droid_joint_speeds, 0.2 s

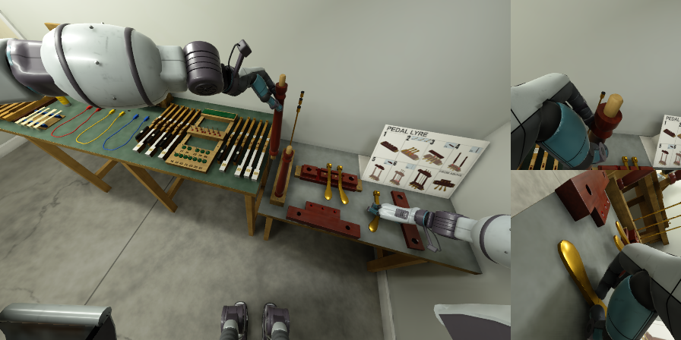R joints 62 81 -99 88 14 23 7, 504 -577 4, 49 -12 -87, 33 94 6, 2, tips 24 42 132, 27 73 135, 9 55 84. L joints 112 47 -100 120 55 -34 106, 657 -52 478, -6 -73 -68, -100 7 1, 10, tips 22 -36 153, 23 -78 154, 9 -56 79. Torso joints 524. Base. Camera 155 3 789, 59 2 -81, 3 -100 0

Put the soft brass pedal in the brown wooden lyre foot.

[0.03, 0.02, -0.01, 0.03, -0.04, -0.01, 0.04, 1.00, 0.000, 0.000, 0.000, 0.000, 0.000, 0.000, 0.000, 0.000, -0.012, 0.00, 0.00, 0.00, 0.00, 0.00, 0.00, 0.00, 1.00, 0.000, 0.000, 0.000, 0.000, 0.000, 0.000, 0.000, 0.000, 0.000, 0.000, 0.000, 0.000, 0.00]
